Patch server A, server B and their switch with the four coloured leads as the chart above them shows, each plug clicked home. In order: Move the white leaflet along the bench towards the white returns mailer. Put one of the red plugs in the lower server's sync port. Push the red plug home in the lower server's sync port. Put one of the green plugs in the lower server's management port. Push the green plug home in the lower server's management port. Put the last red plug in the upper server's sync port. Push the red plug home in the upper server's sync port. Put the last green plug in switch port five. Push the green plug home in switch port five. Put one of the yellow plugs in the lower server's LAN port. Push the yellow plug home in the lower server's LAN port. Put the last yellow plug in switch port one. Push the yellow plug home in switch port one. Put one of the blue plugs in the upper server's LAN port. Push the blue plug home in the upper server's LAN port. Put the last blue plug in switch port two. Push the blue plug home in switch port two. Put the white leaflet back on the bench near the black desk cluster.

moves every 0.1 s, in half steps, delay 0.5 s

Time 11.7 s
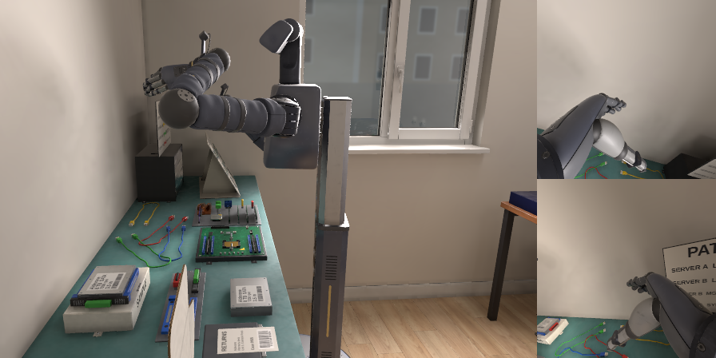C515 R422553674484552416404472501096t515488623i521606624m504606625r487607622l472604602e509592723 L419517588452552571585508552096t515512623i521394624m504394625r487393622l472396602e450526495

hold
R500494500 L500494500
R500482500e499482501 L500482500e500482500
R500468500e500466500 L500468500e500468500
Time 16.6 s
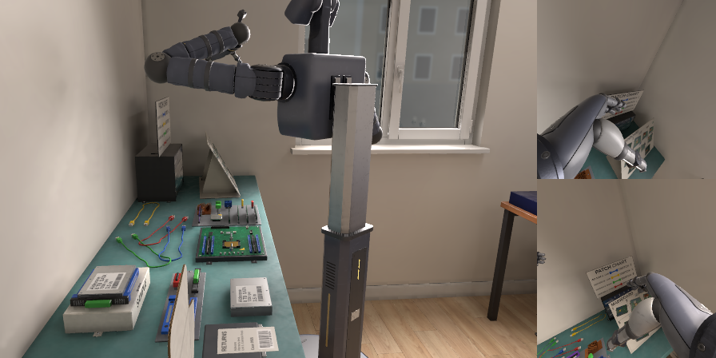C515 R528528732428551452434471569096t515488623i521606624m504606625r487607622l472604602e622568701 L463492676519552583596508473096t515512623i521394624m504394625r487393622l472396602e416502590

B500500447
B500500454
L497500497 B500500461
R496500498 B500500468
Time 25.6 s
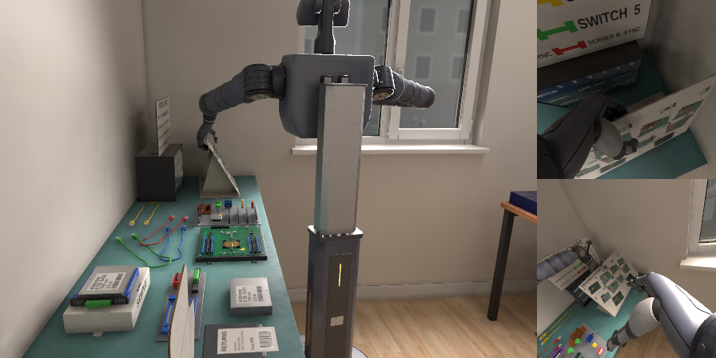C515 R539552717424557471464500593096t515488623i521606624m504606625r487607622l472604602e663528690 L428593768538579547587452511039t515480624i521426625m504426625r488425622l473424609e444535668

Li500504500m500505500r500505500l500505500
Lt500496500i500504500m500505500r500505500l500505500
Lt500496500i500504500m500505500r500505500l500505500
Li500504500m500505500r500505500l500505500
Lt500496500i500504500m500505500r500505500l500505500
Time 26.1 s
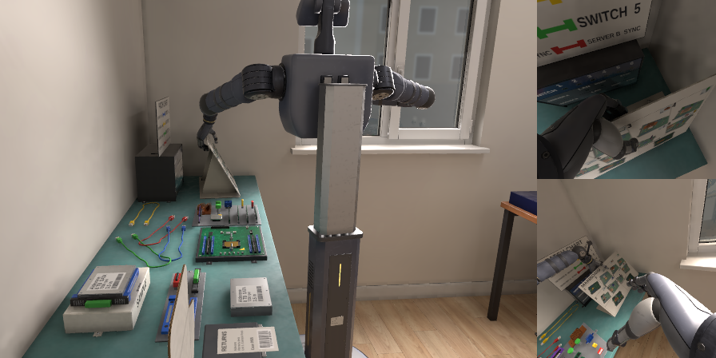C515 R539552717424557471464500593096t515488623i521606624m504606625r487607622l472604602e663528690 L428593768538579548587452511033t515477624i521429625m504429625r488429622l472427609e444535668

Lt500496500i500504500m500505500r500505500l500505500
Lt500496500i500504500m500505500r500505500l500505500
Lt500496500i500504500m500505500r500505500l500505500
Lt500496500i500504500m500505500r500505500l500505500
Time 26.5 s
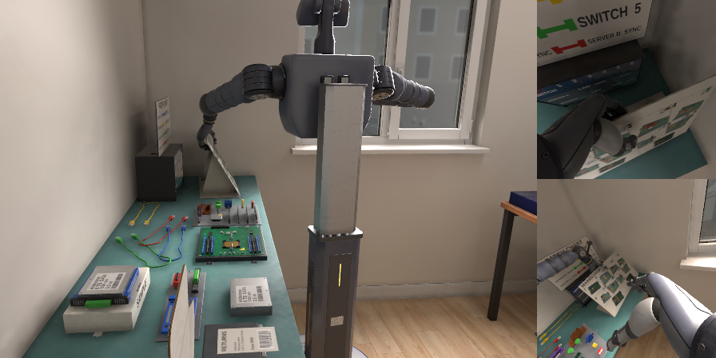C515 R539552717424557471464500593096t515488623i521606624m504606625r487607622l472604602e663528690 L428593768538579548587452511023t515473624i521434625m504435625r488435622l472433609e444535668

Lt500496500i500504500m500505500r500505500l500506500
Lt500496500i500505500m500505500r500505500l500506500
Lt500496500i500505500m500505500r500505500
Lt500496500i500505500m500501500
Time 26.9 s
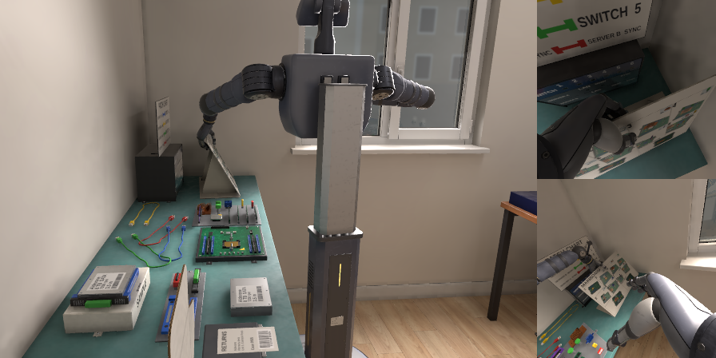C515 R539552717424557471464500593096t515488623i521606624m504606625r487607622l472604602e663528690 L428593768538579548587452511014t515468624i521438625m504441625r488441622l472439609e444535668

Lt500495500i500505500
Lt499497500i500504500m500499499
Lt502482493i499509496m500507497r500503498l500504500
Lt505464480i498519490m501512494r501506497
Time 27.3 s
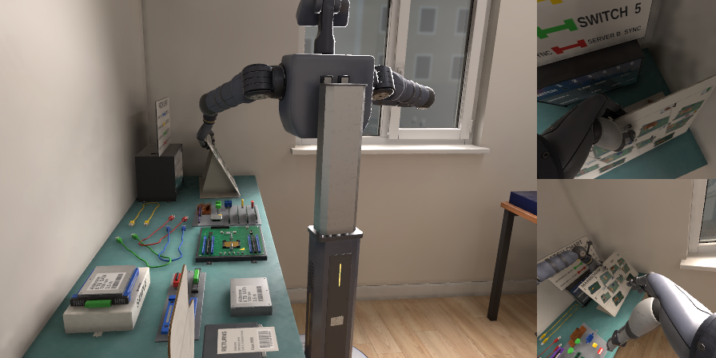C515 R539552717424557471464500593096t515488623i521606624m504606625r487607622l472604602e663528690 L427593768538579548587452511005t515464624i521443625m504446626r488446622l472445609e444535668

Lt508453467i498526484m501516492r501508496
Lt507455468l502503499
Lt507455468i497527485m500516492l502503499
L500496500
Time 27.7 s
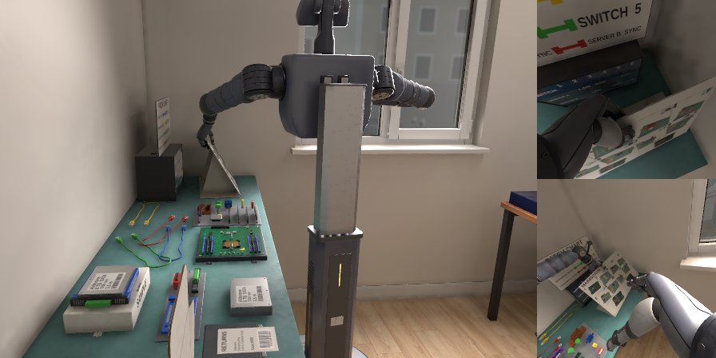C515 R539552717424557471464500593096t515488623i521606624m504606625r487607622l472604602e663528690 L427593768538579548587452511001t515462625i521447626m504446625r487448622l472447609e444535668

L501486499e493488498
L501472499i498527484m500516491r502507497l501502499
L499452499
L500436497
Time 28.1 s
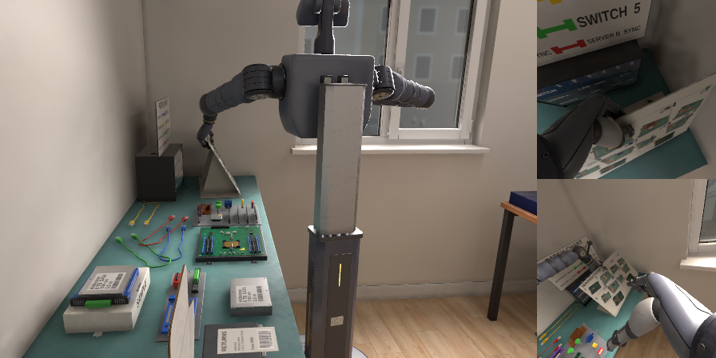C515 R539552717424557471464500593096t515488623i521606624m504606625r487607622l472604602e663528690 L428593768538579548587452511000t516459624i521447625m505448625r487449621l472450609e444535668

L499422496500502500500i498529484m501514492r501503499
L499416493500506500500
L498414483500506497500
L495418474500506497500
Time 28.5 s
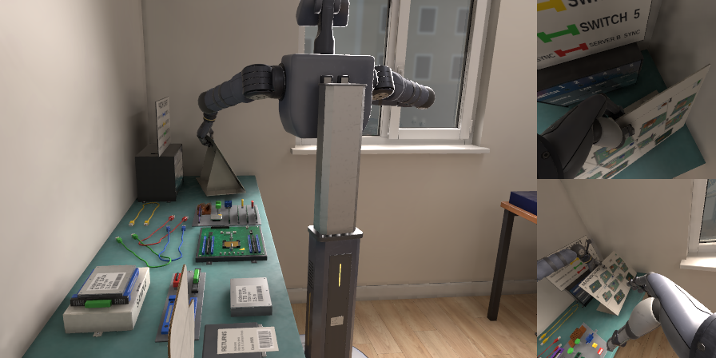C515 R538552718424557470464500593096t515488623i521606624m504606625r487607622l472604602e663528690 L428589768538579548587452511000t517459623i521447625m504449625r488452621l473453609e442534667

L494430470500506500500e469470475
L496444469500506500500
L497456473
L498468480500502497500
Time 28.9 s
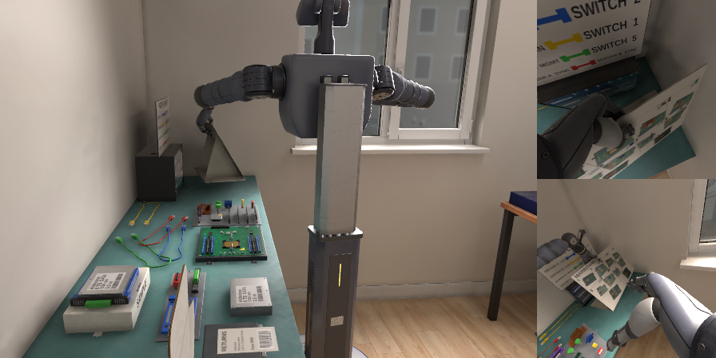C515 R539552718424557470464500593096t515488623i521606624m504606625r487607622l472604602e663528690 L427573767539580547587452509000t517459623i521447626m505449625r488452621l473453608e439528666

L499478487499502499500t505456469i498529483m500515491
L498484491
L497490494
L499494496501502499500
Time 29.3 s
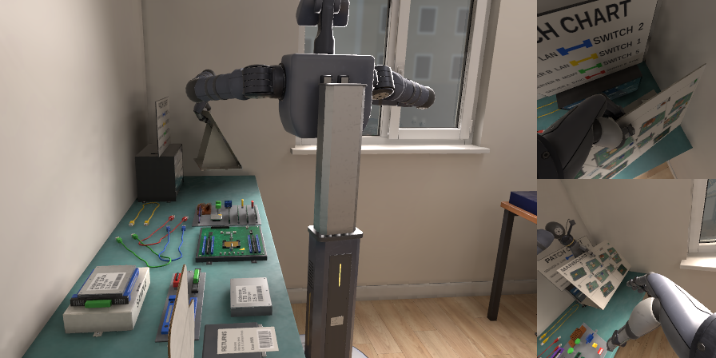C515 R538552717424557470464500593096t515488623i521606624m504606625r487607622l472604602e663528690 L426558760540579545588452506000t517459623i521447626m506449625r489452621l473453608e431521659

hold
L501498499
hold
hold
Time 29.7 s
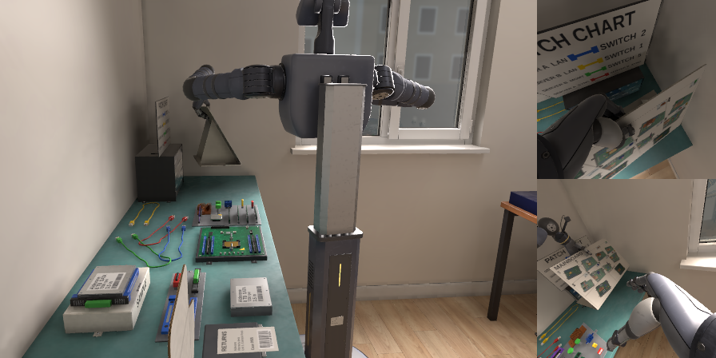C515 R539552718424557470464500593096t515488623i521606624m504606625r487607622l472604602e663528690 L426555758541580544588452505000t517459623i521447626m503449625r489452621l473453608e430520658

hold
hold
Lt505456469r500502499
hold
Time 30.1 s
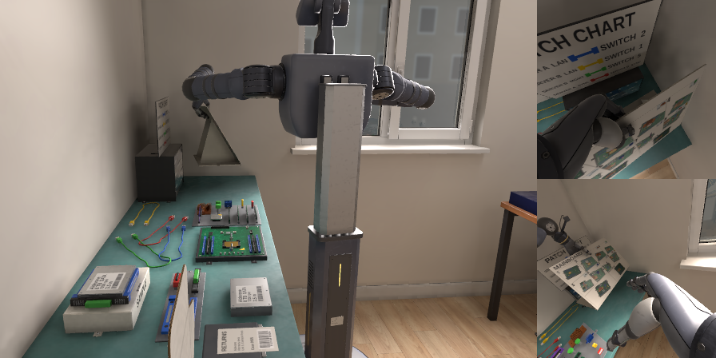C515 R538552717424557470464500593096t515488623i521606624m504606625r487607622l472604602e663528690 L426554757542579545587452504000t517459624i521447625m503450625r489452621l473453608e429520657

hold
L501496499 B499500500
B496500500
B491500500
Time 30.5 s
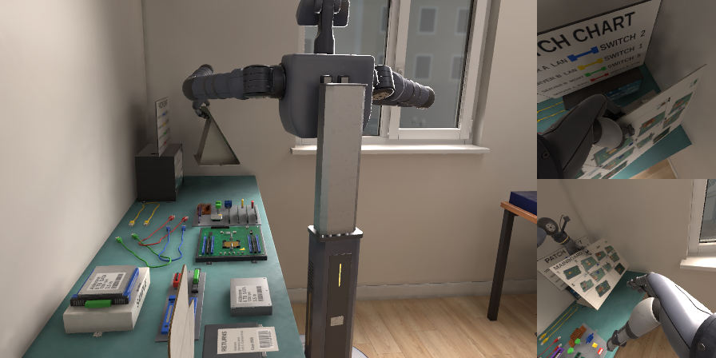C515 R539552718424557470464500593096t515488623i521606624m504606625r487607622l472604602e663528690 L426554758542579545587452504000t517459623i521447626m503450625r488452621l473453608e429520657

B486500500
B481500500
B476500500
B471500501
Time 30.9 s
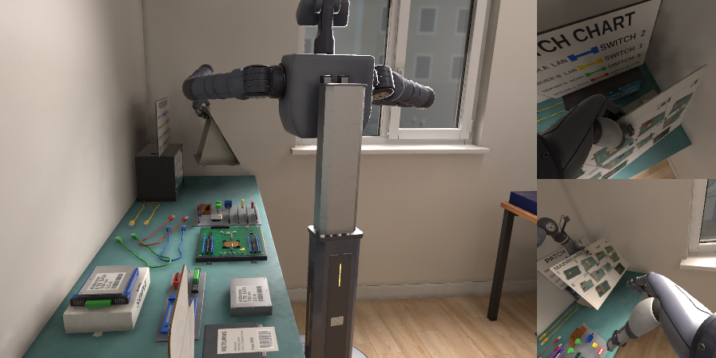C515 R539552717424557470464500593096t515488623i521606624m504606625r487607622l472604602e663528689 L426555757542579544587452504000t516459623i521447625m503449625r488452621l473453608e430520657

B467500501
Lt504456469i498529482 B463500501
B459500501
B455500501
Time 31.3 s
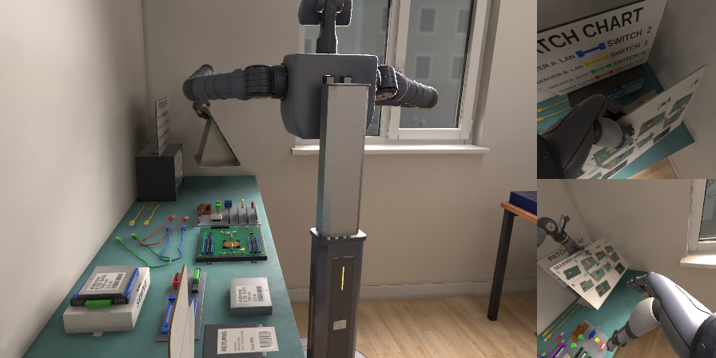C515 R541552710424557470464500593096t515488623i521606624m504606625r487607622l472604602e665528681 L428554750542579544587452504000t516459623i521447625m503449625r488452621l473453608e432520649

B451500501
Lt504456470m502516491r500502500 B447500501
B444500501
B441500501
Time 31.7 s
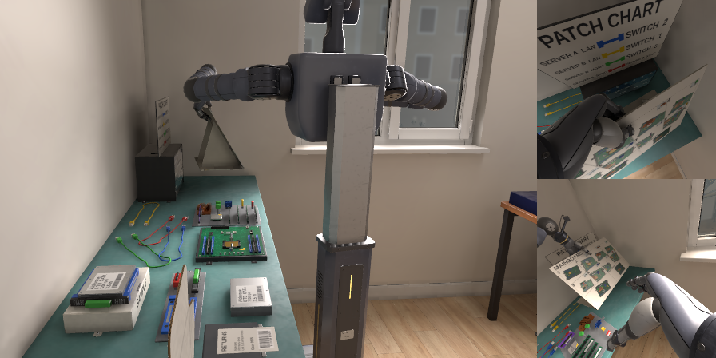C515 R544552696424557470464500593096t515488623i521606624m504606625r487607622l472604602e668528671 L431554736541579545587452505000t516459623i521447625m503449625r488452621l473453608e435520638

L502498496 B438500501
Lm501516490r500504498 B436500501
B434500501
B431500501
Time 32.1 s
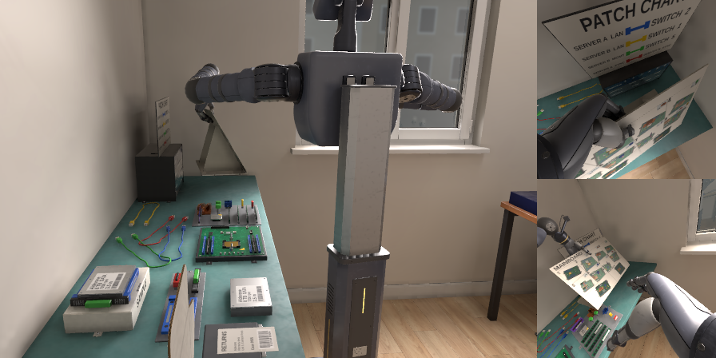C515 R550552675424557470463500593096t515488623i521606624m504606625r487607622l472604602e674528651 L437554715541579545587452505000t516459624i521447625m504449625r488451621l473453608e441520617

B429500501
B428500502
B427500502
B426500502
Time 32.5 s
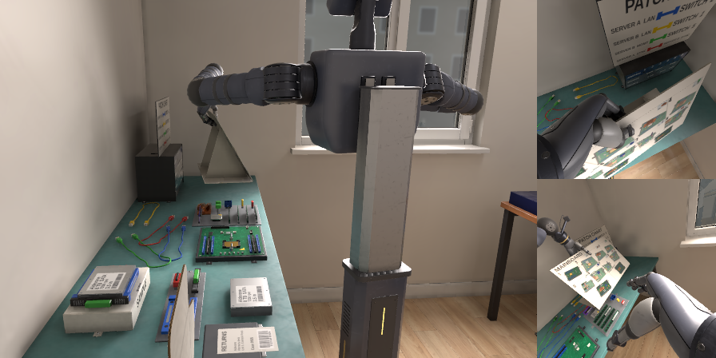C515 R558552649424557470463500593096t515488623i521606624m504606625r487607622l472604602e681528625 L445555688541579545587452505000t516459624i521447625m504449625r487452622l473453608e448520591

B426500501
B426500501
B426500501
B426500502
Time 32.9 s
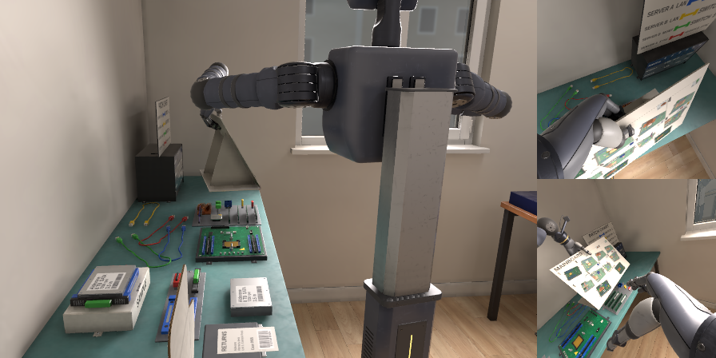C515 R566552618424557470463500593096t515488623i521606624m504606625r487607622l472604602e689528596 L453554657541579545587452505000t516459624i521447625m504449625r487452621l473453608e456520561

B427500502
B428500501
B430500501
B432500501
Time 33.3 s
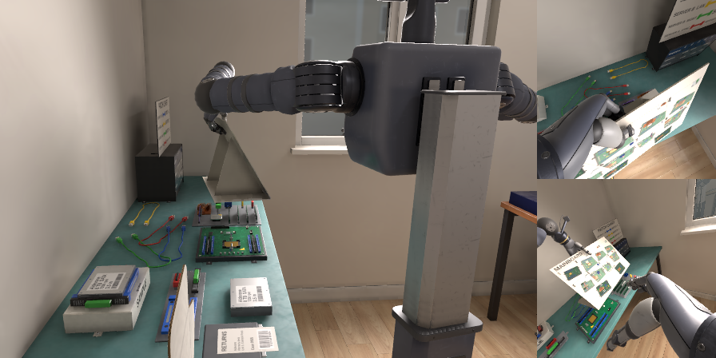C515 R575552587424557469463500593096t515488623i521606624m504606625r487607622l472604602e698528565 L462554625541579545587452506000t516459624i521447625m504449625r487452621l473453608e466520529

B434500501
B436500501
L500498500 B438500502
B441500502
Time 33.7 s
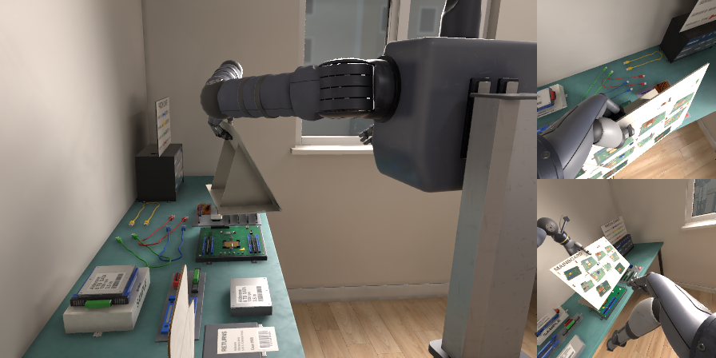C515 R585552553424557469462500593096t515488623i521606624m504606625r487607622l472604602e710528527 L472554590541579545587452506000t516459624i521447625m504449625r487452621l473453608e477520491

B444500501
Lt503456470m502516490r501503499 B448500501
B452500501
B456500501
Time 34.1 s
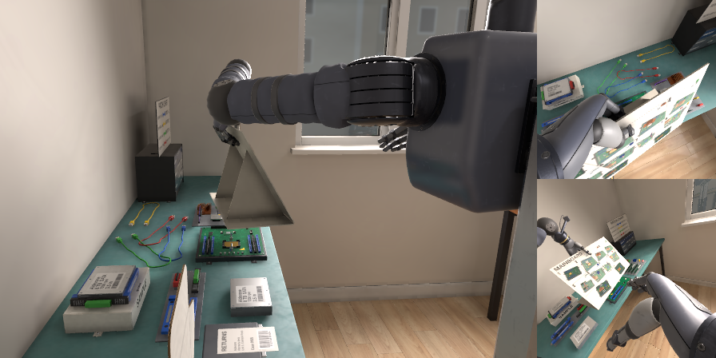C515 R592552529424557469462500592096t515488623i521606624m504606625r487607622l472604602e716528507 L479554566541579545587452506000t516459624i521447625m504449625r487452621l473453608e483520470

B459500500
B463500500
B468500501
B473500501
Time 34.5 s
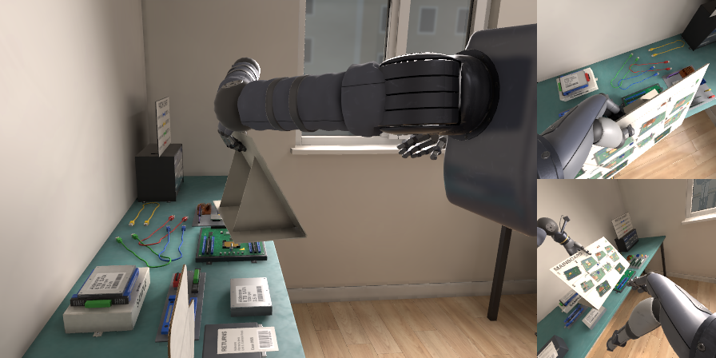C515 R600552503424557469462500592096t515488623i521606624m504606625r487607622l472604602e724528479 L486554540540579546587452507000t516459624i521447625m503450625r487452622l473453608e492520440

B477500500
B481500500
B486500500
B492500500
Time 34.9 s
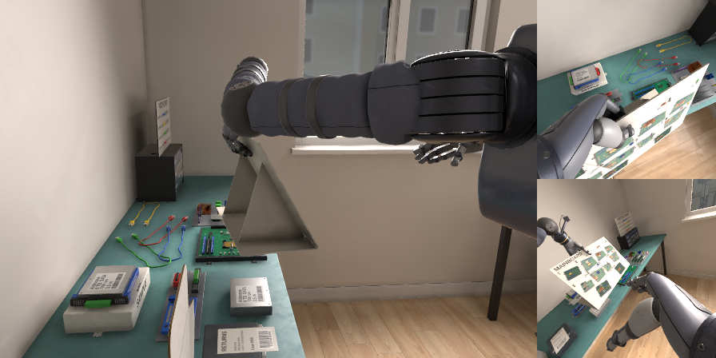C515 R604552487424557469461500592096t515488623i521606624m504606625r487607622l472604602e729528463 L491554524540579546587452507000t516459624i521447625m503450625r487452622l473453608e497520425

B497500500
Lt502456470m502517489 B499500508
B500500523
R497500500 L496498498 B500500541
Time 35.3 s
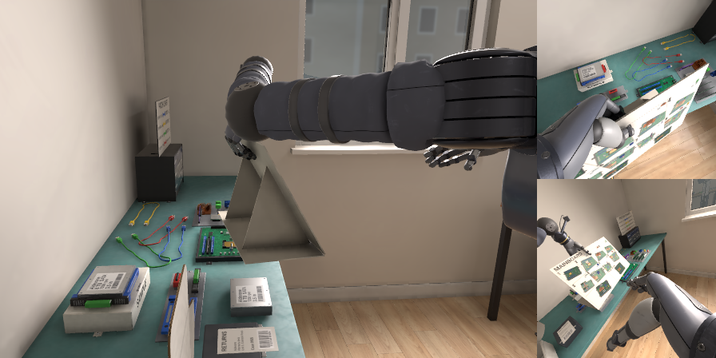C515 R607552479424557468461500592096t515488623i521606624m504606625r487607622l472604602e732528455 L493554516540579546587452507000t516459624i521447625m503450625r487452622l473453608e499520416

R495498494 L493496493 B500500554
R493498493 L493498490500498497500 B500500559
L496498493 B500500555
L501498499500500500500 B500500544
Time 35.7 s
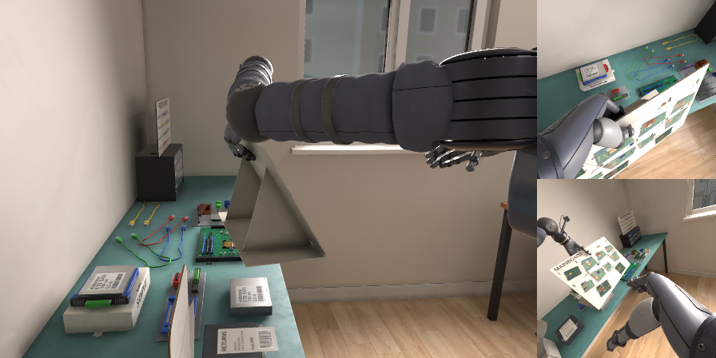C515 R604552479425557466459500591096t515488623i521606624m504606625r487607622l472604602e729528458 L489554512539579547587452509000t516459624i521447625m504449625r487452622l473453608e498520412

B500500526
L510496505
R508500503 L510496507
hold
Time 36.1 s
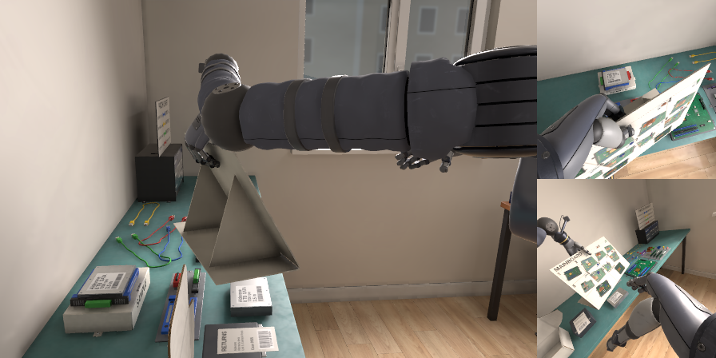C515 R586552474431557455445500584096t515488623i521606624m504606625r487607622l472604602e716528470 L468554489532579552584451523000t516459624i521447625m505449625r487452622l473453608e493520395

hold
hold
hold
R501498499
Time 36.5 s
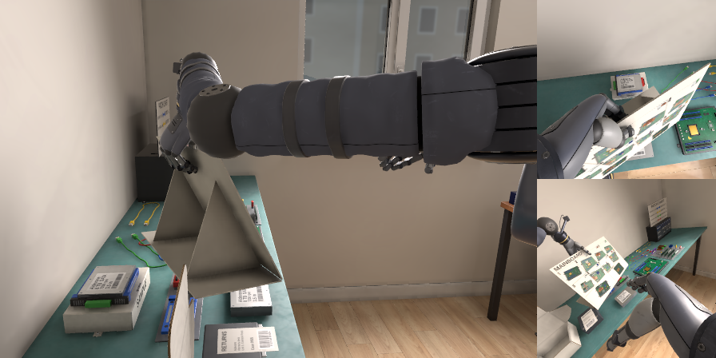C515 R580552471434557451440500580096t515488623i521606624m504606625r487607622l472604602e707528478 L461554479528579554583452528000t516459624i521447625m505450625r487452622l473453608e491520384

hold
hold
hold
L495486494500504500500
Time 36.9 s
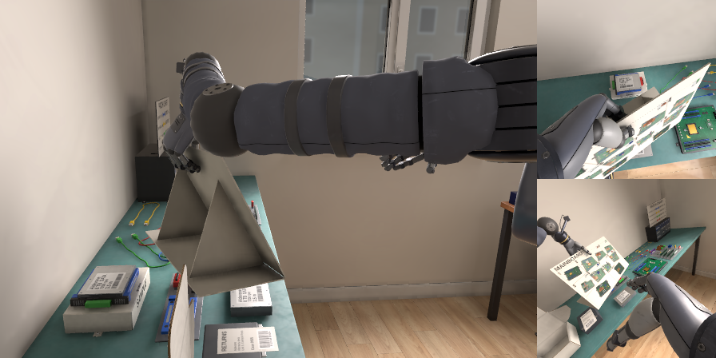C515 R580552471434557451440500580096t515488623i521606624m504606625r487607622l472604602e707528478 L461554480528579554583452528000t516459624i521447625m505449625r487452622l473453608e491520384

L489474491500510500500
L481458488501518499500i498528483r501504498
L477444483501524499500
L471432480500528500500
